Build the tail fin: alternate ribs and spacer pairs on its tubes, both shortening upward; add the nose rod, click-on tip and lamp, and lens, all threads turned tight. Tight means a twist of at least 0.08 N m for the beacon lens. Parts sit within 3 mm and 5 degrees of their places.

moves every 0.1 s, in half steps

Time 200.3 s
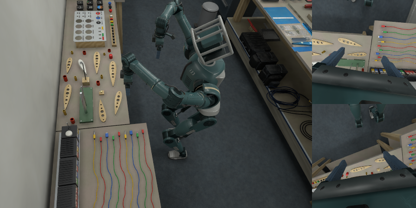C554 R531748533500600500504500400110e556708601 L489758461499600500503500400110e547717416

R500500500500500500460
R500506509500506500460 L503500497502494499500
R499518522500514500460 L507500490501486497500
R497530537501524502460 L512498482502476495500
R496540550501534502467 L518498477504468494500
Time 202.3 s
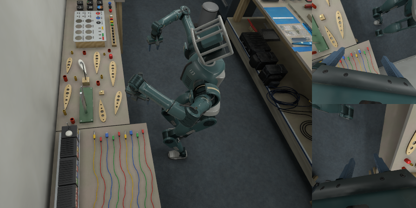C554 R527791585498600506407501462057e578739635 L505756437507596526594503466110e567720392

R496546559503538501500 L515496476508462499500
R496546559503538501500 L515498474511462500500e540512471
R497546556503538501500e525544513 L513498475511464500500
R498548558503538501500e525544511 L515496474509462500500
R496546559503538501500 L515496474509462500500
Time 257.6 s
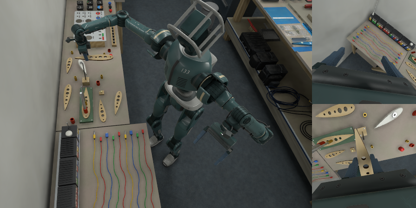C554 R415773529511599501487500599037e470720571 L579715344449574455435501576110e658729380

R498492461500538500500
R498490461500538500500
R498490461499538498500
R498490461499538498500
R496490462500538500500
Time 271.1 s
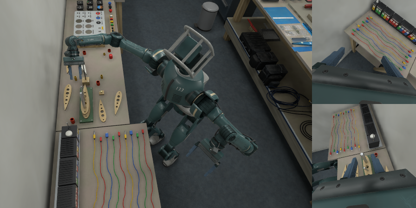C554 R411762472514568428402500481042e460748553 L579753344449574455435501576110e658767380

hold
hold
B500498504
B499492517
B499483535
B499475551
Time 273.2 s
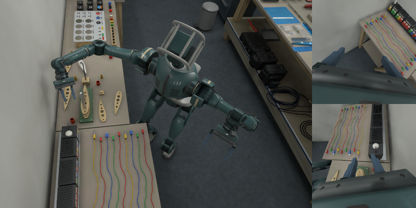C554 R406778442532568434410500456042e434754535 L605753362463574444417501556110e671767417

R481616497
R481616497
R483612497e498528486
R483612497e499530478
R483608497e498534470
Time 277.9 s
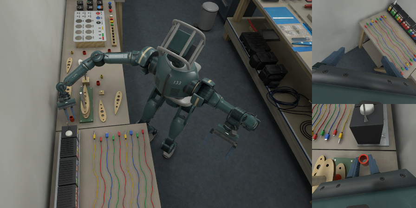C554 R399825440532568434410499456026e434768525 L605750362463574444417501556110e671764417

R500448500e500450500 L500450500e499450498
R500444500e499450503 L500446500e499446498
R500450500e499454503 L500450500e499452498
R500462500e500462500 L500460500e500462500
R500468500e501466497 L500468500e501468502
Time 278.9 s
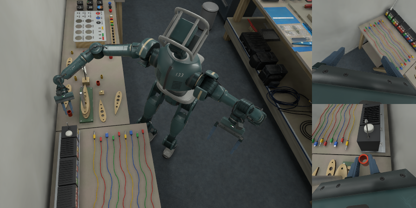C554 R399809440532568434410500456026e434751525 L605734362463574444417501556110e671748417

hold
R497486499500508500500
R497474497500518500500
R495460498500528500500
R493452499500534500500
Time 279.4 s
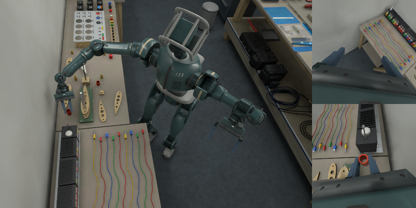C554 R398804440524568431406499467026e434748531 L605734362463574444417501556110e671748417

R493448499500538500500
R494446501500538500500
R494446501500536500500
R494446501500536500500
R493446499500538500500
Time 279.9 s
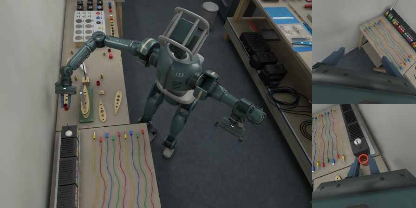C554 R396791440499568427400499500026e436741543 L605734362463574444417501556110e671748417

R493446499499538498500
R492446501499538498500
R493448503500538500500
R493448503500538500500
R493448503500538500500
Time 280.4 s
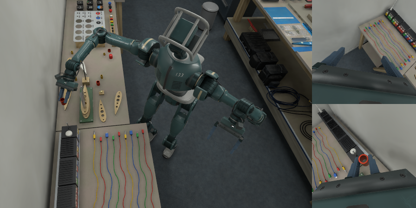C554 R394776440474568432406499535026e437738547 L605734362463574444417501556110e671748417

R493448503500538500500
R495446502500538500500
R495450504500538500500
R499458507500538500500
R505468511500538500500
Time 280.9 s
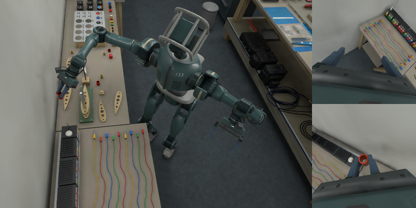C554 R393763442452568445424499565026e437734544 L605734362463574444417501556110e671748417

R513478514500538500500e498482486
R520494520499538498500
R526504523499538498500
R531514525500538500500
R535520528500538500500
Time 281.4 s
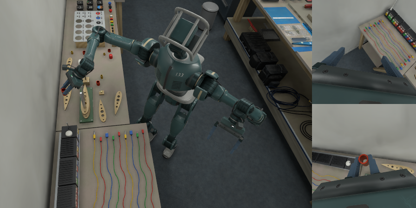C554 R399762447436568464451499587026e436731541 L605734362463574444417501556110e671748417

R537524529500538500500
R537524529499538498500
R536522527501538497500
R537522529502538499500
R540522530500538500500e497490464
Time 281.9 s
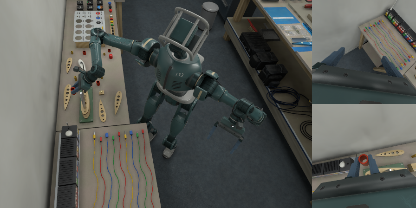C554 R409768455428568489484499599026e435731535 L605734362463574444417501556110e671748417

R537522529500536500500
R530516522500530500500
R523514516500522500500
hold
R503502503
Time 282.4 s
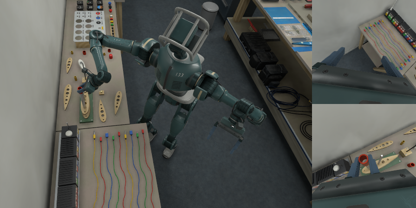C554 R416771460426567505507500600026e434730528 L605734362463574444417501556110e671748417

hold
R500500500
R500500500
R498510501
R498520501
R498528501
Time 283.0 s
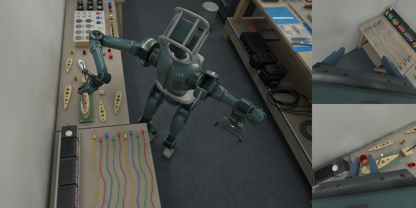C554 R415774461426568505506500600026e434731529 L605734362463574444417501556110e671748417

R500536500
R500554500
R499572498
R500584500e497522488
R500588500e498522481
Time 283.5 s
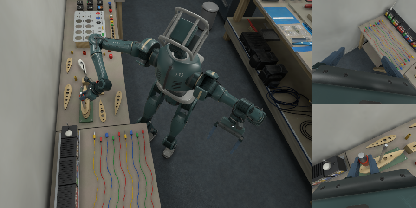C554 R415792460426567505506499600026e433736527 L605734362463574444417501556110e671748417

R500586500
R500586500
R502576499
R500562500
R500540500
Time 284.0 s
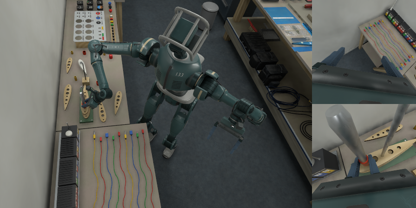C554 R415811460426567505507499600026e433743522 L605734362463574444417501556110e671748417

R501522502
R501510502
hold
hold
R500502500501500497516
hold
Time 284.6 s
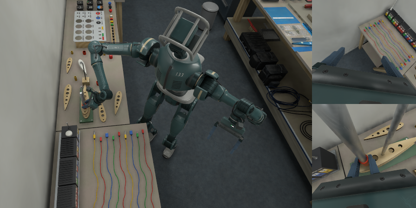C554 R415813461427568505506499600028e433744521 L605734362463574444417501556110e671748417

R500500500500500500500
hold
hold
hold
R506488499500500500491
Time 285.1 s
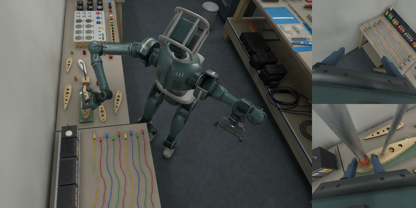C554 R415813461427568505506499600042e433744521 L605734362463574444417501556110e671748417

R521466497500498500500e498482501
R534440498499492498500e500474515
R542418501500480496500e501466537
R546406504501472493500
R547402503503468492500
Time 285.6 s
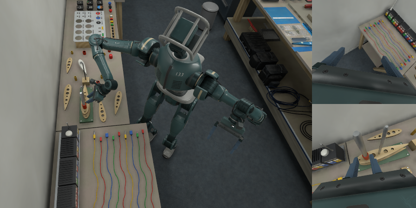C554 R426794461429570494490499600033e433737528 L605734362463574444417501556110e671748418

R544406506502466490500 L500502500
R540408515502464490500
R525422531504464489500
R508438547505464491500
R488458567505464491500
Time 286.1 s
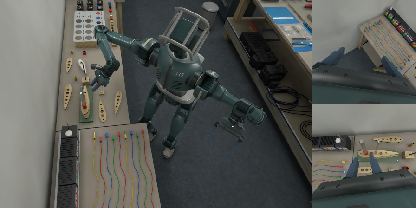C554 R432773469441577474458498591033e438735549 L605734362463574444417501556110e671748418

R469478582506464493500
R457492594506466493500e586574628
R451498596506468495500e590578607
R451502596508468494500e584566581
R453502596508468494500e576550558
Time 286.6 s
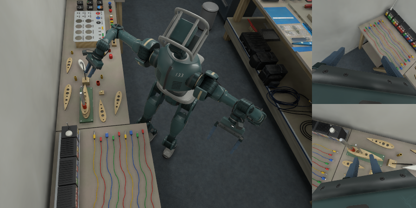C554 R421772493457582463433497574033e459752580 L605734362463574444417501556110e671748417

R452502598508468494500e565540543
R452502598506468495500e553530531
R452502598508468494500e535518519
R452502598508468494500e519512509
R453508596509468496500e508506503
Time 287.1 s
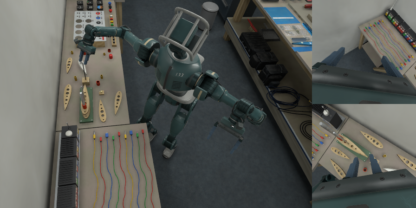C554 R409773519474587458414499551033e471759587 L605734362463574444417501556110e671748417

R450518593507468497500e500498500
R448538580507472497500e495494498
R446564561505480498500e491498495
R449586538504486498500e488502492
R456596513e488502492
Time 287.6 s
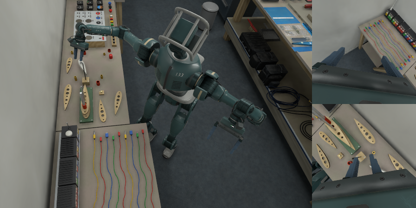C554 R395788536485589456405500533033e470759586 L605734362463574444417501556110e671748417

R458602499e487504491
R461604496503500503500e484504488
R462604493e479506483
R462604493e472506477
R466590493501502502500e472504477
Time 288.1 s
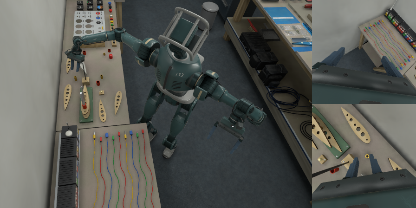C554 R385815534485589457405500532033e465761582 L605734362463574444417501556110e671748417

R473568494e478502481
R485542496
R493518499
hold
hold
hold
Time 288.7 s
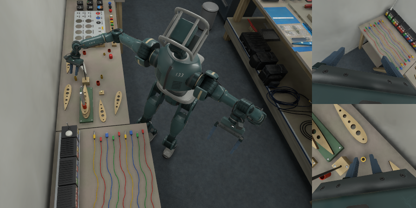C554 R382823534484589457406499533033e461761579 L605734362463574444417501556110e671748417

R504522498
R507542497499498498500
R506544495
R503538497
R502530499e499514494
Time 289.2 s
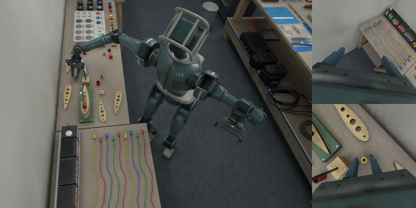C554 R384831533485589457405500532033e460762578 L605734362463574444417501556110e671748417

R502520499
R502510499
R500504500
hold
R500500500500500500477
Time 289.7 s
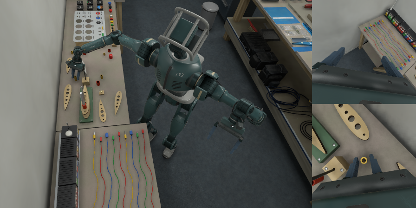C554 R384834532486589457405500532033e460764577 L605734362463574444417501556110e671748417

hold
hold
hold
hold
hold
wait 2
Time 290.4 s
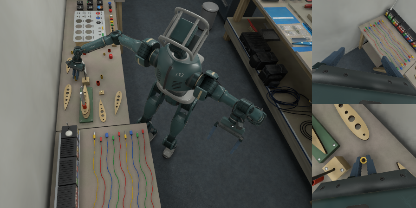C554 R384834532486589457405500532016e460764577 L605734362463574444417501556110e671748417

R500478500
R500454500
R500428500499502498500
R500410500499506498500e511484515
R499398498500506500500e510488513
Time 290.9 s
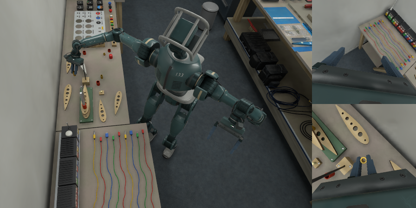C554 R384817533484589457406500535016e462760580 L605734362463574444417501556110e671748417

R500396500500506500500e506490508
R498396501500506500500
R498392501500506500500
R499394498500506500500
R502394495500506500500e485486491
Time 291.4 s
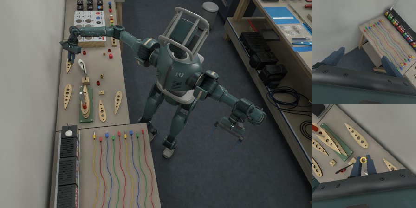C554 R383788533481589458408500540016e462756582 L605734362463574444417501556110e671748417

R509398481499508498500e484488489
R517410464499508498500e484486489
R529434439500508500500e487490491
R540460418500508500500e490494492
R547488409500506500500
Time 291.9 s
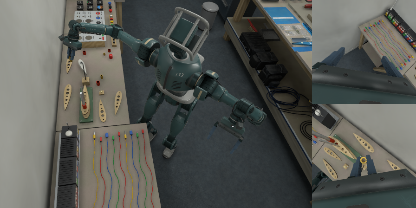C554 R391771519478589460412500547016e459753579 L605734362463574444417501556110e671748417

R550504405500506500500
R551508405499506498500
R551508405499506498500
R550508405499506498500
R549508404498506501500
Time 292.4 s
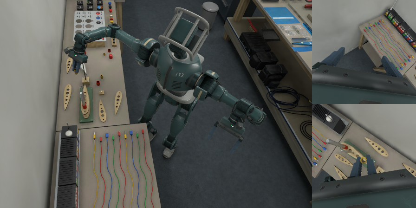C554 R404772494476589462415500552016e454748575 L605734362463574444417501556110e671748417

R548508406498506501500
R549508410500506500500
R538506428
R527504448500502500500
R515502474
